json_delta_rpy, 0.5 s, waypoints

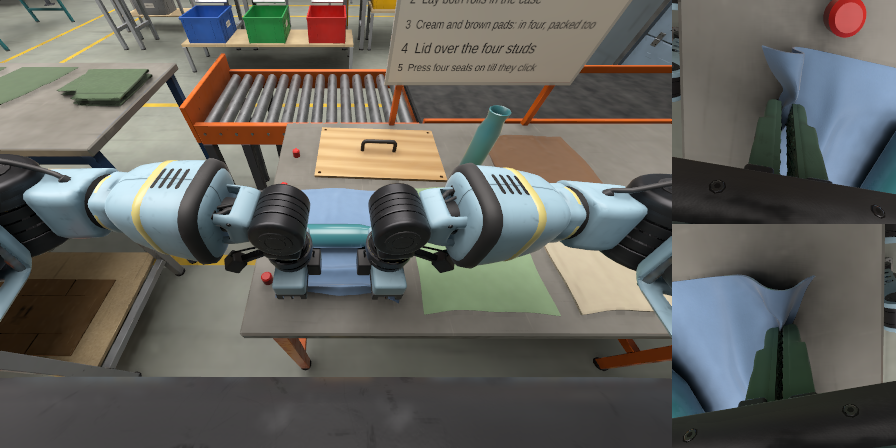R 385 -80 26, -2 -1 -100, -100 0 2, 2. L 387 69 25, 0 -1 -100, 100 0 0, 7. Base. Head 0 53. Camera 197 0 478, 60 0 -80, 0 -100 0

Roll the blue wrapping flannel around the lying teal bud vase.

{"right": {"position": {"x": 12.1, "y": 0.1, "z": 32.1}, "rotation": {"roll": -0.1, "pitch": 0.0, "yaw": 0.0}, "grip": 0.00}, "left": {"position": {"x": 11.2, "y": 0.5, "z": 31.5}, "rotation": {"roll": 0.2, "pitch": 0.0, "yaw": 0.1}, "grip": 0.05}, "base": {"forward": -0.1, "left": 0.0, "turn_left": 0.0}}
